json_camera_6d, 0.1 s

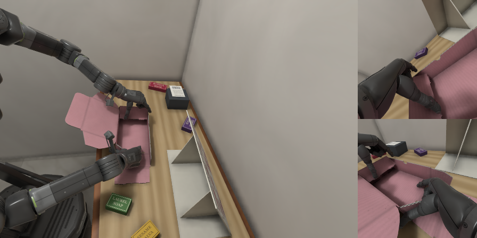R -224 144 841, -46 9 88, 87 -13 47, 77, tips 35 -18 115, 24 103 125, 6 44 74, -10 41 66, -20 39 59. L -189 -34 955, 9 64 76, -98 17 -3, 79, tips 39 26 115, 15 -92 127, 6 -43 75, -10 -40 66, -21 -39 60. Base. Camera 716, 19 -74 -65
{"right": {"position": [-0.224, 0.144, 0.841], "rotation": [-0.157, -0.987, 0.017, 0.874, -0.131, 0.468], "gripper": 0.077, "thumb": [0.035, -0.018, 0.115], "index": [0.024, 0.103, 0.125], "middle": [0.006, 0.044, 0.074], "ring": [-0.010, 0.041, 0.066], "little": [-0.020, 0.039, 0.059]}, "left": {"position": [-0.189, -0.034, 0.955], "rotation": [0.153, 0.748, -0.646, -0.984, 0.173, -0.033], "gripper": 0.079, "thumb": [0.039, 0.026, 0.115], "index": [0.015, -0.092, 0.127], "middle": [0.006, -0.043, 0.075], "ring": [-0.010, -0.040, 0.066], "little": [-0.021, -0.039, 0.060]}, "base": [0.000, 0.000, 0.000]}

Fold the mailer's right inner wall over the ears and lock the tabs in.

{"right": {"position": [-0.232, 0.154, 0.851], "rotation": [-0.120, -0.992, 0.037, 0.863, -0.086, 0.498], "gripper": 0.062, "thumb": [0.035, -0.015, 0.116], "index": [0.017, 0.101, 0.125], "middle": [0.006, 0.044, 0.074], "ring": [-0.009, 0.040, 0.066], "little": [-0.021, 0.039, 0.060]}, "left": {"position": [-0.195, -0.029, 0.981], "rotation": [0.116, 0.840, -0.530, -0.975, 0.199, 0.101], "gripper": 0.062, "thumb": [0.004, 0.003, 0.124], "index": [0.015, -0.104, 0.124], "middle": [0.006, -0.043, 0.075], "ring": [-0.010, -0.040, 0.066], "little": [-0.021, -0.039, 0.060]}, "base": [0.000, 0.000, 0.000]}
